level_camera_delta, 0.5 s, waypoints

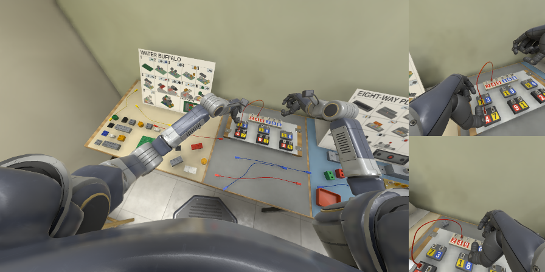R 366 524 449, -45 87 22, 34 -6 94, 18, tips 17 24 106, 17 70 107, 6 43 75, -10 40 67, -21 39 59. L 172 558 425, 48 87 -13, -28 2 -96, 17, tips 16 -25 106, 17 -69 107, 6 -43 74, -10 -40 65, -21 -39 59. Base. Camera 731, 0 87 49, 100 0 0

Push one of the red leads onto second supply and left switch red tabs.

R500500500500500500501t500500500i500500500m500500500r500501500l500500500 L513606503498501501491t501492499i502510498m500499498r500500498l500500499 B500500500
